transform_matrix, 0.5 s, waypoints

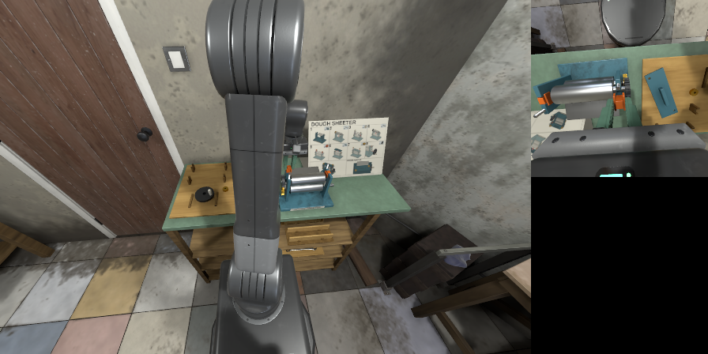R 445 -152 213, 0 0 -100, -1 100 0, 20. Base. Head -5 44. Camera -88 -8 684, 71 -7 -70, -9 -100 0
matrix: -1.000 -0.015 0.003 0.445 -0.015 1.000 0.003 -0.152 -0.003 0.003 -1.000 0.213; gripper: 0.020
base: 0.000 0.000 0.000
head: -0.092 0.775

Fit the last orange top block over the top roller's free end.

matrix: -1.000 -0.015 0.011 0.444 -0.015 1.000 -0.005 -0.153 -0.011 -0.006 -1.000 0.182; gripper: 0.000
